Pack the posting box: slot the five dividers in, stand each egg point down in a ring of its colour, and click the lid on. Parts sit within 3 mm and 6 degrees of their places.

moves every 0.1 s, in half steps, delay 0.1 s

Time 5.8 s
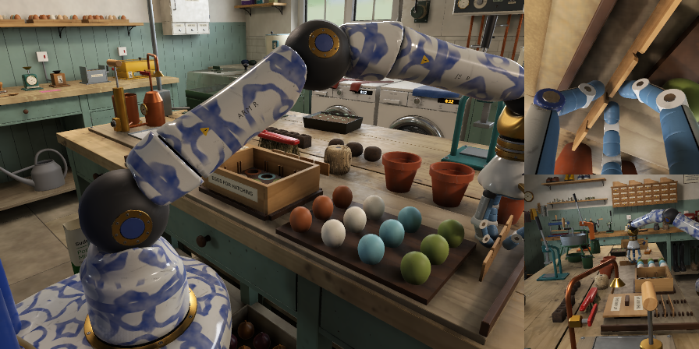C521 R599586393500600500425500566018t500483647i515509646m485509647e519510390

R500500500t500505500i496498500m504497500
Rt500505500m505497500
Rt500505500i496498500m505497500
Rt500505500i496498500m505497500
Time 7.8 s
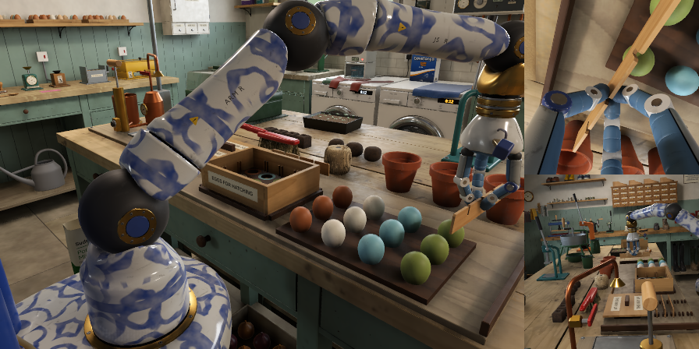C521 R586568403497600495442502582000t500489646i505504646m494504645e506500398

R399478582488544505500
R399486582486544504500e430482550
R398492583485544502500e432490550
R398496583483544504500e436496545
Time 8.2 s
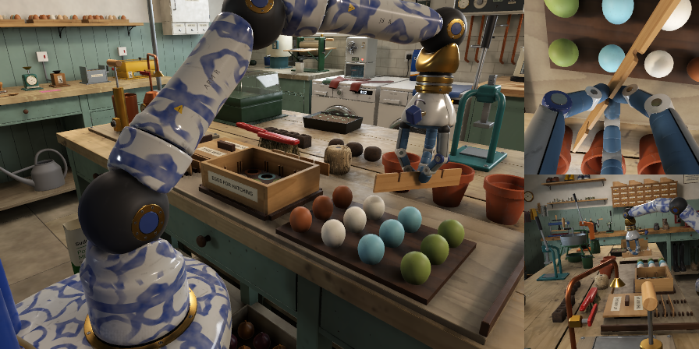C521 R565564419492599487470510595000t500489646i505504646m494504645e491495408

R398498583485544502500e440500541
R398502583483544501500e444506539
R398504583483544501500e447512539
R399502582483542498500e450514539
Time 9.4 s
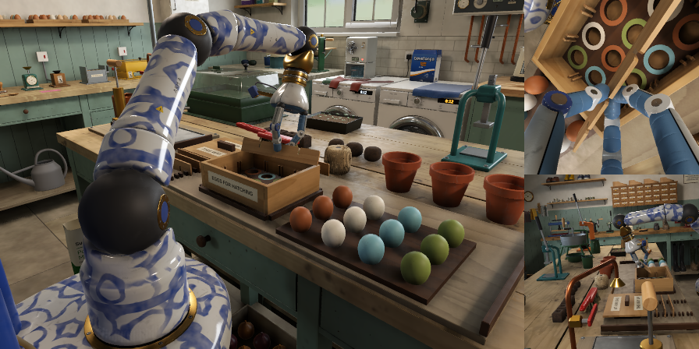C521 R504566467477591465551542575000t500489646i505504646m494504645e464507430

hold
hold
R501500498502500501500
hold
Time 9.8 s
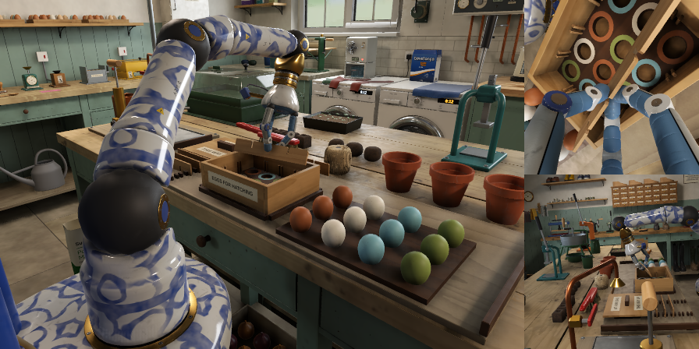C521 R502567469476590465552543574000t500489646i505504646m494504645e464508430

R497496497499502502500
R494496495497504503500
R494510495497508503500
R498526496499512502500e493508508
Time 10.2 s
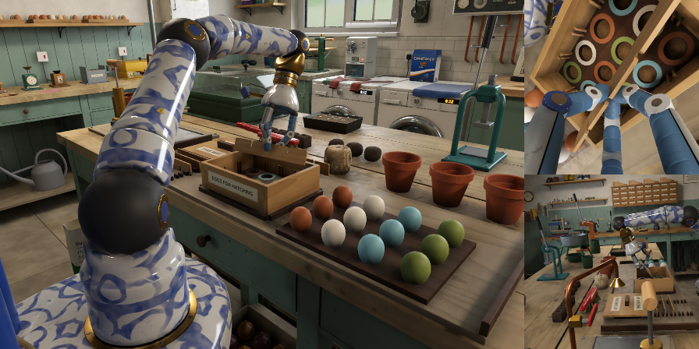C521 R501566468474590464553544573000t500489646i505504646m494504645e464508430

R503528497500518500500
R503524497500522500500
R503520497500518500500
R501518498500512500500
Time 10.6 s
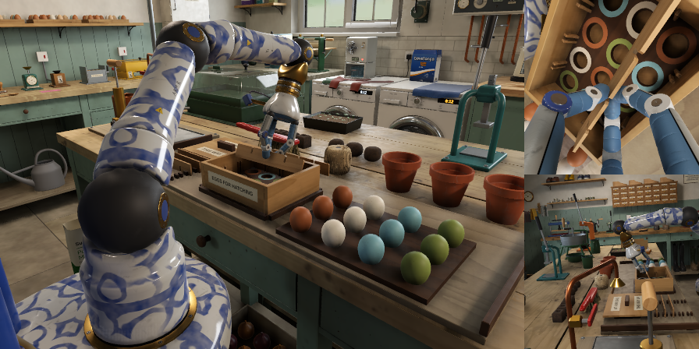C521 R501572467469590468562545565000t500489646i505504646m494504645e464509431

R500514500
R501510498
R502506501
R505504504
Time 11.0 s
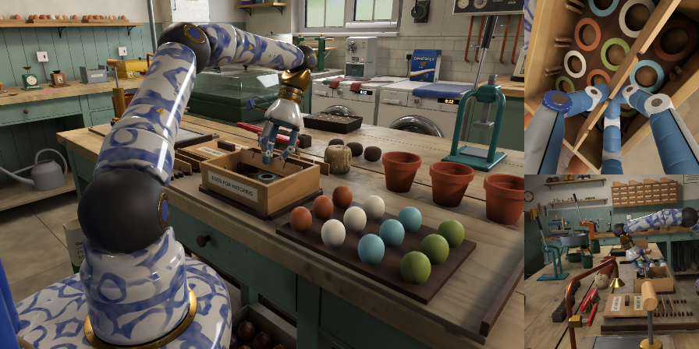C521 R501575467468590469564545563000t500489646i505504646m494504645e464509432

R505502504503500497500
R502500501505500494500
R497496497513500485500
R494494495521500479500
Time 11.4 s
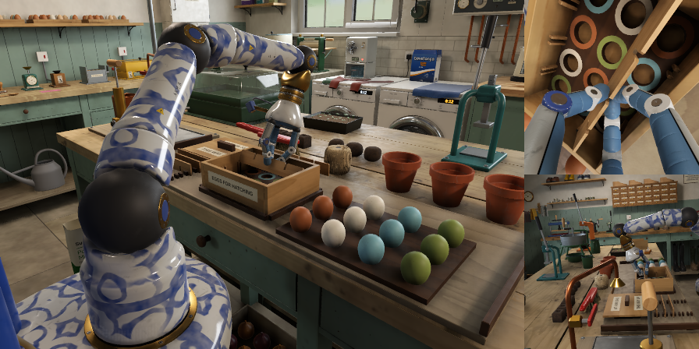C521 R502575468471591471565541564000t500489646i505504646m494504645e461507430

R491494492524500476500
R491496492521500476500
R494498495515500483500
hold
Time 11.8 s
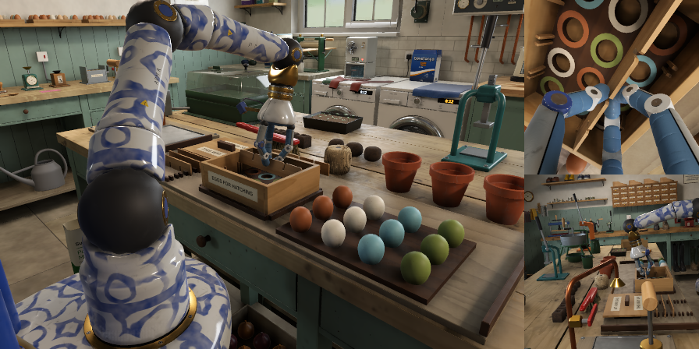C521 R501575467486598486570520568000t500489646i505504646m494504645e451497422

hold
hold
R497500497508500491500e476488485
R495504493517500483500
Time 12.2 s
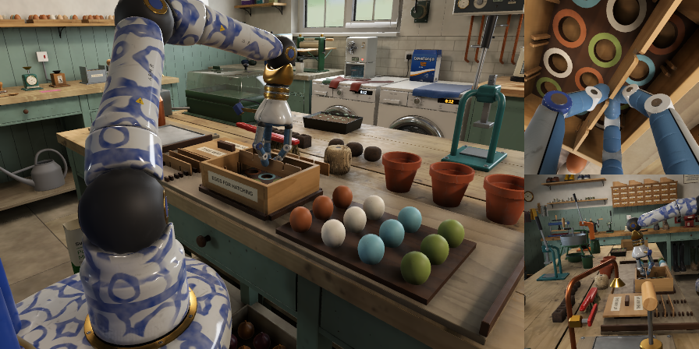C521 R501575467488599488571517569000t500489646i505504646m494504645e449496421

R491508492517500483500
R497514495511500488500
R498518499
R498518499501500498500
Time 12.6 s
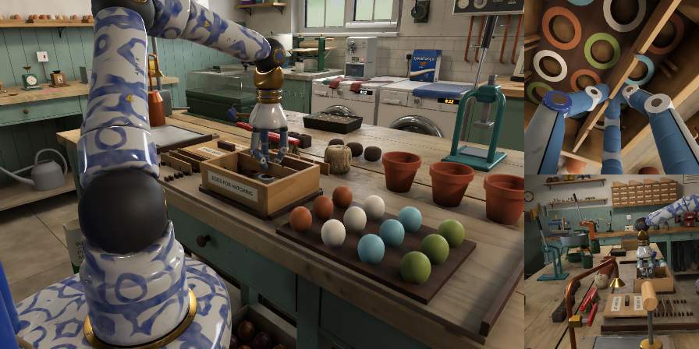C521 R500578466498600498572503570000t500489646i505504646m494504645e443492416

R500518500
R500516500
R500510500
R500506500
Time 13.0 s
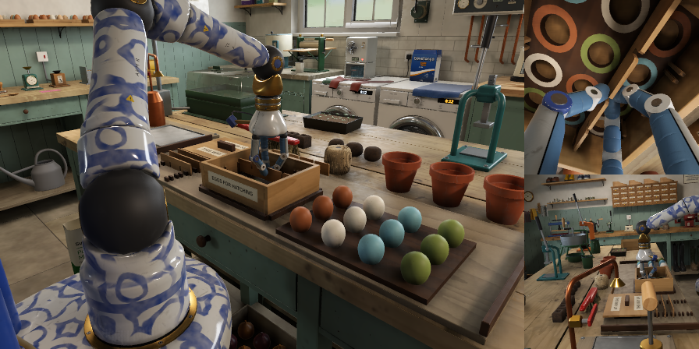C521 R500581466498600499572503570000t500490646i505504646m494504645e443493417

R500502500
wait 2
Rt500506497i493495495m507496496
Rt500499500i499500500m501500500
Ri501500500m499500500
Rt500499500i501501500m499500500
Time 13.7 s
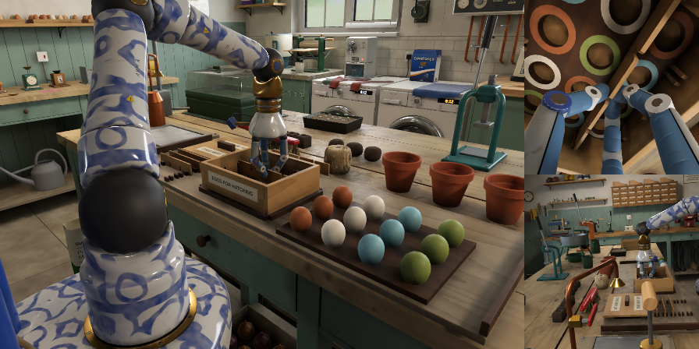C521 R500582466498600499572502570004t500488646i507505647m493506646e443493417

Rt500498499i502501499m498501499
Rt500498499i502501499m498501499
Rt500495500i507503500m494503500
Rt500497501m494502501
hold
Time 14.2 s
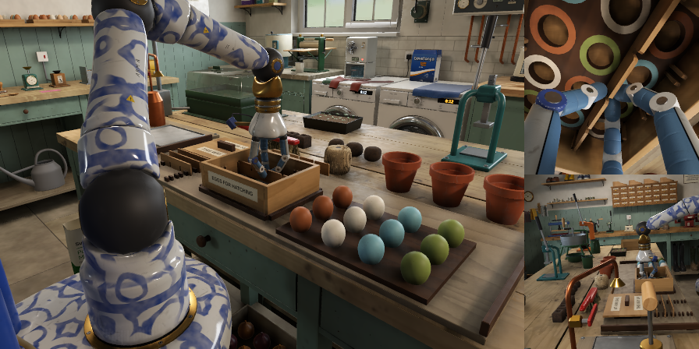C521 R500582466498600499572503570012t500484646i511507646m489507645e443493417

hold
R500492500
R500482500i501500500
R500474500
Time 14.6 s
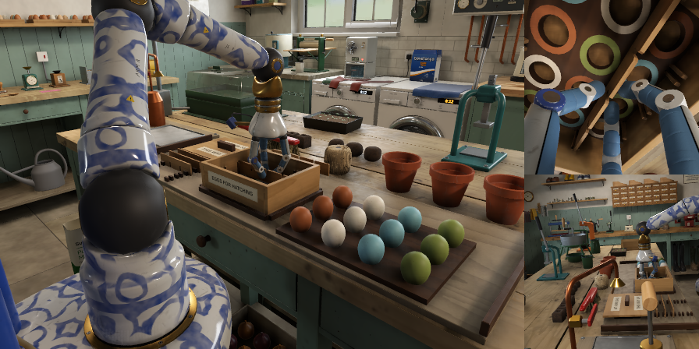C521 R500581466498600499572503570017t500483647i514509647m486508646e443492417

R500472500e495496493
R500478500
R500488500
hold
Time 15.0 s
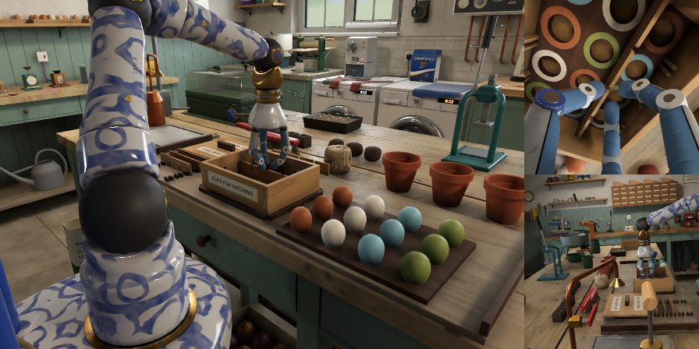C521 R500576466498600499572502570018t500483647i515509647m486508646e443492415

hold
hold
R500476500
R500452500
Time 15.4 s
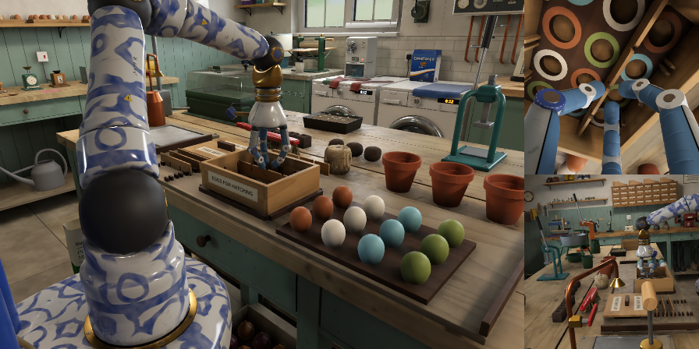C521 R500574466498600499572503570018t500483647i515509647m486508646e443491415

R500444500
R500452500
R500472500
hold
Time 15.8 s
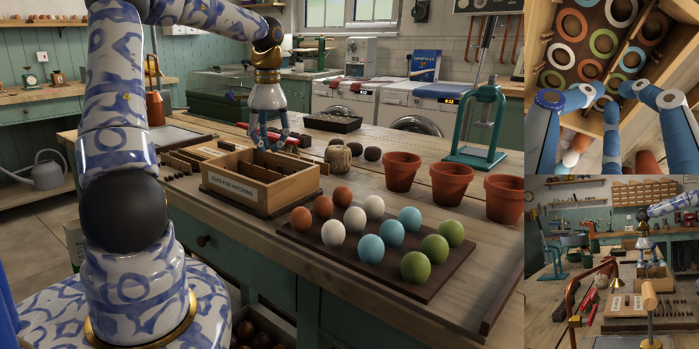C521 R500564466498600499572502570018t500483647i515509647m486508646e444489412

hold
R500500500
B500501500
B502507500
B505518501
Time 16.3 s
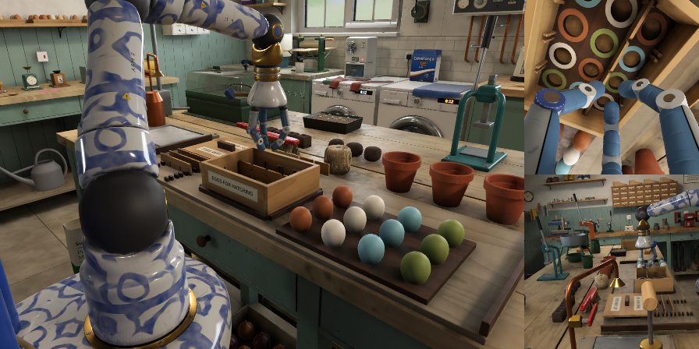C521 R499564466498600499572503570018t500483647i515509647m486508646e443489412

B509532501
B512543501
B514551501
B515555502
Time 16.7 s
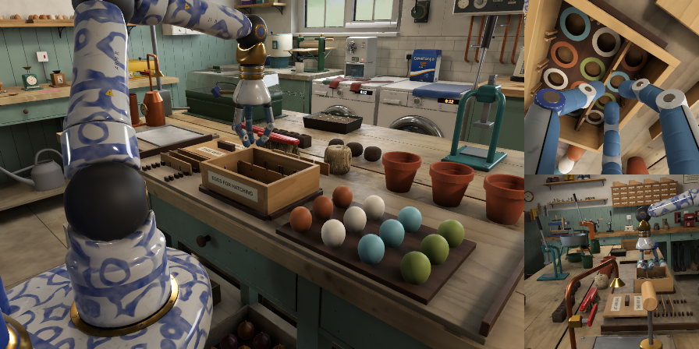C521 R486564478498600499572503570018t500483647i515509647m486508646e430489424

B515555502
B514550502
B512542501
B509531501
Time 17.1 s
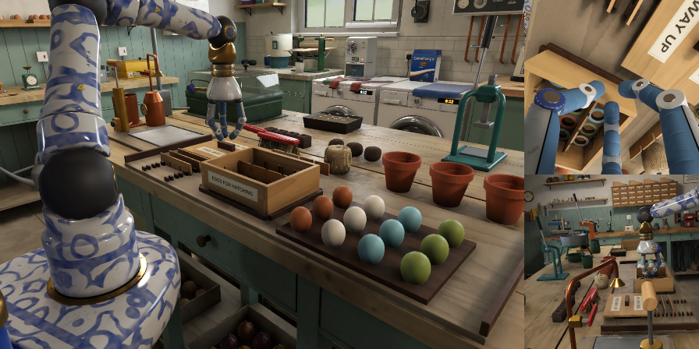C521 R469564494498600498571503570018t500483647i515509647m486508646e414489439

B505518501
hold
hold
hold
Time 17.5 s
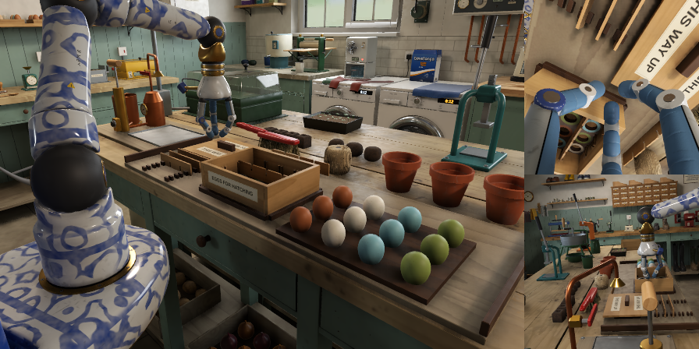C521 R466564497498600498571503570018t500483647i515509647m486508646e410489442

hold
hold
hold
R530502503
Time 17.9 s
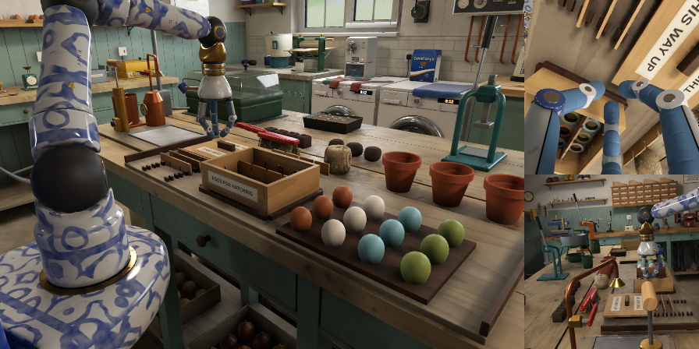C521 R466564497498600499571503570018t500483647i515509647m486508646e411489442

R566506508
R604516510
R622524510501500499500
R632528511e590554549
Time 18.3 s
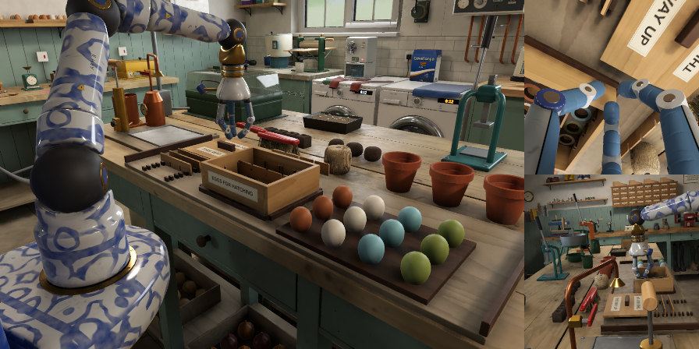C521 R484567499498600498571503570018t500483647i515509647m486508646e423495450

R634530512503498497500e600560544
R635532514e608566532
R630534511e612572522
R608534508504500498500
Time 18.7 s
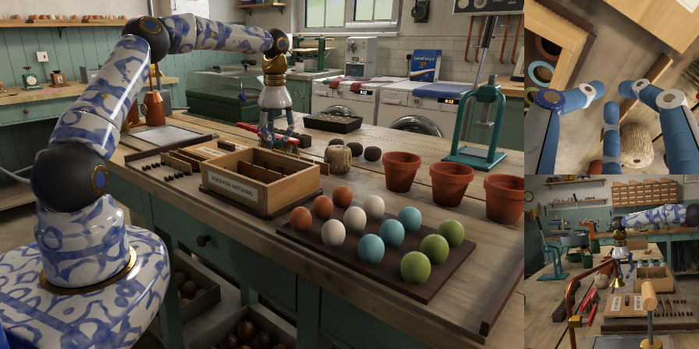C521 R512574502499600499570502571018t500483647i515509647m486508646e446509458

R577530507
R540518503503500497500
hold
hold
